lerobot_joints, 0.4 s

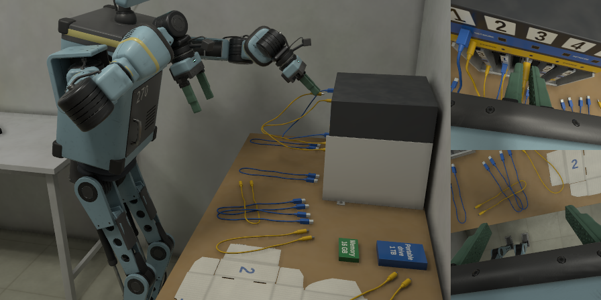R joints 107 67 -60 131 -86 105 -118, 372 -300 1215, 39 0 -92, 0 -100 0, 110. L joints 95 18 -70 86 41 -86 61, 640 74 1151, 71 0 -70, 0 -100 0, 11. Torso joints 500. Base. Camera 750 -1577 1632, -22 89 -39, 97 24 -2
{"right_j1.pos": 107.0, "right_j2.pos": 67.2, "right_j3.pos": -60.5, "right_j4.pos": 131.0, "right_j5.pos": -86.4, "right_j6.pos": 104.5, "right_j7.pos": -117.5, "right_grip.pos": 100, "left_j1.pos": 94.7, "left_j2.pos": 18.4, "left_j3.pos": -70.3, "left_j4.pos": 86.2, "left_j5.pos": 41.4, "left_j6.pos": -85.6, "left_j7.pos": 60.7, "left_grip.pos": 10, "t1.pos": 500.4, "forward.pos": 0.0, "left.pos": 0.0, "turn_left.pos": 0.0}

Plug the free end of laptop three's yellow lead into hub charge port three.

{"right_j1.pos": 107.0, "right_j2.pos": 67.3, "right_j3.pos": -60.4, "right_j4.pos": 131.0, "right_j5.pos": -86.4, "right_j6.pos": 104.5, "right_j7.pos": -117.6, "right_grip.pos": 100, "left_j1.pos": 90.5, "left_j2.pos": 15.4, "left_j3.pos": -72.3, "left_j4.pos": 80.0, "left_j5.pos": 37.0, "left_j6.pos": -79.5, "left_j7.pos": 60.8, "left_grip.pos": 0, "t1.pos": 500.4, "forward.pos": 0.1, "left.pos": 0.0, "turn_left.pos": 0.0}
